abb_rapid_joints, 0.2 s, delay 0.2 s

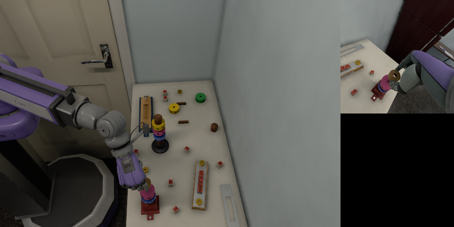R joints 34 91 39 -23 -60 59, 549 -395 208, 21 3 -98, 12 -99 0, 12, tips 15 23 122, 15 67 123, 7 33 70, -8 29 64, -17 31 57. Torso joints 710. Base. Camera 590 -755 982, 8 63 -77, 99 -15 -2
MoveAbsJ [34.2,91.3,38.8,-23.3,-59.9,59.1], vmax, fine, tool0;
g_MoveTo 12.3;
Set_thumb [14.6,22.7,121.6];
Set_index [15.0,67.2,122.8];
Set_middle [6.9,32.8,70.1];
Set_ring [-8.1,28.7,64.3];
Set_little [-17.0,30.8,56.5];
Set_torso [709.6];
Set_base [0.0,0.0,0.0];

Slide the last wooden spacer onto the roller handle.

MoveAbsJ [34.2,90.9,39.0,-23.4,-59.5,59.3], vmax, fine, tool0;
g_MoveTo 0.0;
Set_thumb [16.4,37.0,118.3];
Set_index [17.5,53.0,119.8];
Set_middle [6.8,32.9,69.9];
Set_ring [-7.8,29.2,63.3];
Set_little [-16.2,30.9,57.3];
